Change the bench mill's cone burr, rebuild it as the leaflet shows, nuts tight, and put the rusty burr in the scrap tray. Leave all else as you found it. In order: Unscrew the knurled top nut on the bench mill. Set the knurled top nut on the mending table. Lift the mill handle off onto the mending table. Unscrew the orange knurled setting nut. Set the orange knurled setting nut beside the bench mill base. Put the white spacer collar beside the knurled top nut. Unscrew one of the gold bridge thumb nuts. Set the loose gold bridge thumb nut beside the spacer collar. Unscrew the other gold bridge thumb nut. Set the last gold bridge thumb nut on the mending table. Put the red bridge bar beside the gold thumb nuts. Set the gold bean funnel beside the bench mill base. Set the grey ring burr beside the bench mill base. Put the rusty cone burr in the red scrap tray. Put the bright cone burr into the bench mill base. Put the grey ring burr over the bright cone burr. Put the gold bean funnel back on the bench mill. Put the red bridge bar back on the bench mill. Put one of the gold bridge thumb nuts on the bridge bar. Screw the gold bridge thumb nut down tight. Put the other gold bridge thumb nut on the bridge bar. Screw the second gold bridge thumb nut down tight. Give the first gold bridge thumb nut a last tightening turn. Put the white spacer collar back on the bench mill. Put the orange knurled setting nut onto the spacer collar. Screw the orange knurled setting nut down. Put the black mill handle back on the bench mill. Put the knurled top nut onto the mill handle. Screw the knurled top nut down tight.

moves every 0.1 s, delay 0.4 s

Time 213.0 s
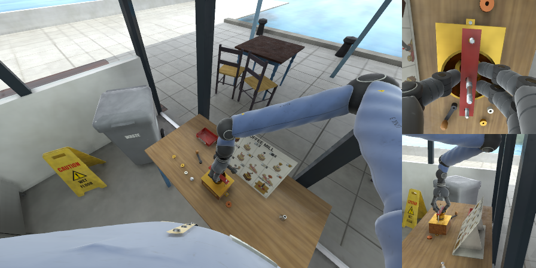C551 R525696338500600500429500430023t500476676i515521678m485521678e622566341

hold
hold
R499492500
R499485500
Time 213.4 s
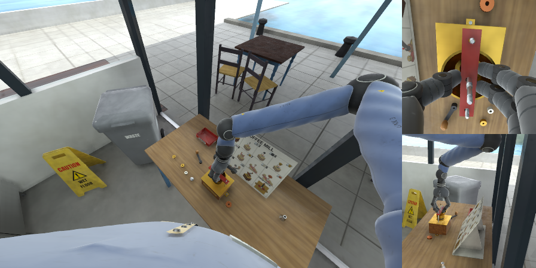C551 R525696338500600500429500430020t500478675i515520677m485520678e622566340

R499475500
R498467500
R497457501
R492455503
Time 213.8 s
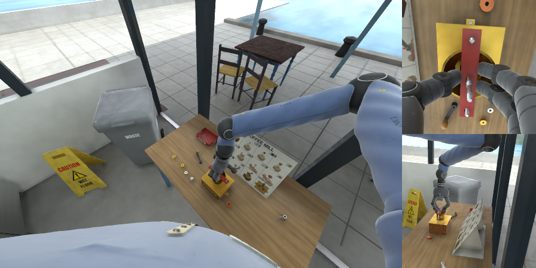C551 R525694338500600500429500430019t500478675i515520678m485520678e622565340

R475468514e479474511
R456488526e461490520
R447505532e452506523
R447515532
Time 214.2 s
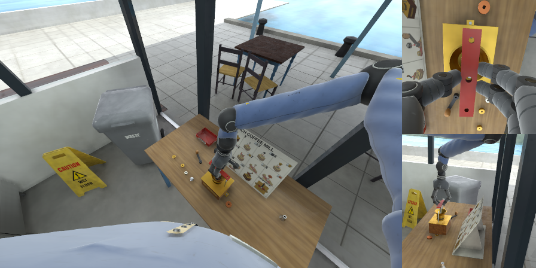C551 R524680338500600500428500430019t500478675i515520678m485520678e623556340

R450520531
R452525528e455523514
R453527528e455522512
R453529528e453524510
